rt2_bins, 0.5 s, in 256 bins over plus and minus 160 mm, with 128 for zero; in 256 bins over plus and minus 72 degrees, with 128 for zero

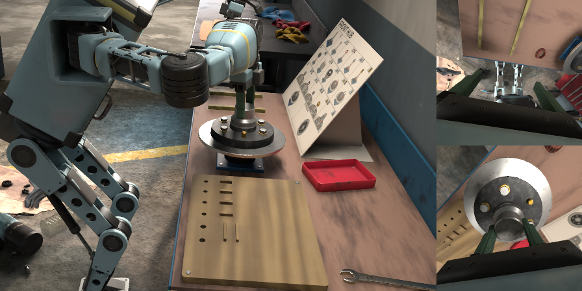R 469 -214 138, 8 -4 -100, 44 90 0, 54. L 417 226 210, -24 -28 -93, 5 -96 27, 110. Base. Camera 346 -1474 654, 4 89 -45, 100 -1 7

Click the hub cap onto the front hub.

0 128 128 137 128 128 128 154 128 128 128 128 128 128 0 128 128 128
